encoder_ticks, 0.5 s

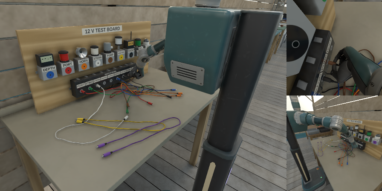R joints 82 52 -119 76 -123 39 -17, 651 -356 66, 60 39 -70, -3 -86 -50, 0, tips 16 36 106, 18 57 109, 7 45 62, -10 41 56, -22 41 51. Torso joints 757. Base. Camera -169 574 557, 53 -71 -46, -78 -62 5
2980,2640,689,2916,644,2494,1854,0,16,36,106,18,57,109,7,45,62,-10,41,56,-22,41,51,757,0,0,2048

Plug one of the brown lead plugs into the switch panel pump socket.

2980,2614,697,2876,676,2492,1825,0,22,63,84,27,26,81,7,45,62,-10,43,55,-21,41,51,757,0,0,2047
